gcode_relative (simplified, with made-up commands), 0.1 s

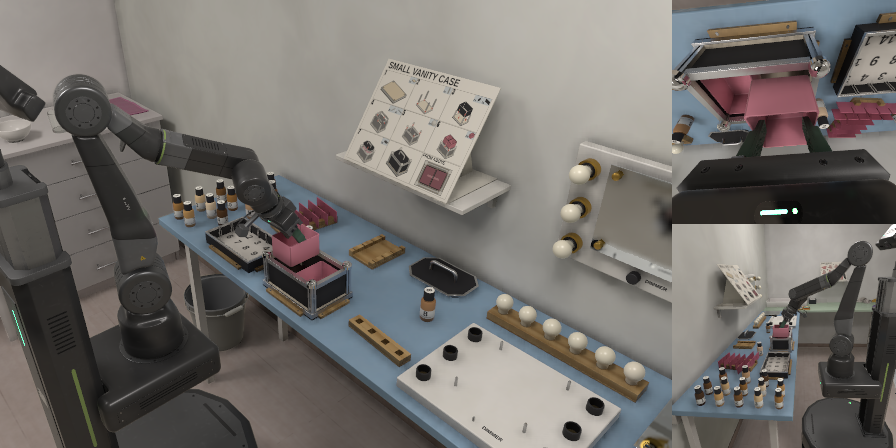R 402 -148 144, 53 -1 -85, 1 100 0, 52. Base. Camera -386 -1127 908, 60 63 -50, 73 -69 0

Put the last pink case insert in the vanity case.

G91 G1 X0.3 Y-0.2 Z-11.3 A0.0 B0.0 C0.0 S55.4
